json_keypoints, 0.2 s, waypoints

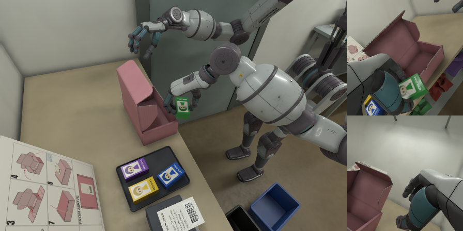R 776 -218 1001, 52 47 -71, 68 28 68, 52, tips 22 22 153, 30 94 154, 5 94 154. L 677 88 938, -6 1 -100, -97 22 6, 46, tips 21 -26 153, 30 -92 154, 6 -93 154. Base. Camera 892 565 1474, -24 -62 -75, -96 28 7
{"right": {"points": [713.5, -274.8, 1086.7, 751.5, -228.1, 976.8, 800.5, -208.1, 1026.0], "thumb": [21.7, 21.6, 153.4], "index": [30.0, 94.4, 154.3], "middle": [5.4, 94.3, 154.2]}, "left": {"points": [684.5, 86.1, 1057.7, 644.9, 95.0, 940.1, 709.3, 80.3, 935.9], "thumb": [21.4, -25.6, 152.8], "index": [29.7, -91.6, 154.0], "middle": [5.9, -92.8, 154.2]}, "base": [0.0, 0.0, 0.000]}

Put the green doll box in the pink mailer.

{"right": {"points": [714.0, -274.8, 1086.6, 751.7, -228.5, 976.4, 800.7, -208.1, 1025.5], "thumb": [21.8, 21.5, 153.4], "index": [30.0, 94.0, 154.3], "middle": [5.6, 95.8, 154.5]}, "left": {"points": [703.6, 32.4, 1056.6, 670.1, 34.6, 938.6, 721.3, 32.2, 935.2], "thumb": [21.7, -33.5, 151.8], "index": [29.7, -87.4, 154.2], "middle": [5.9, -89.8, 153.7]}, "base": [0.2, -0.1, 0.000]}
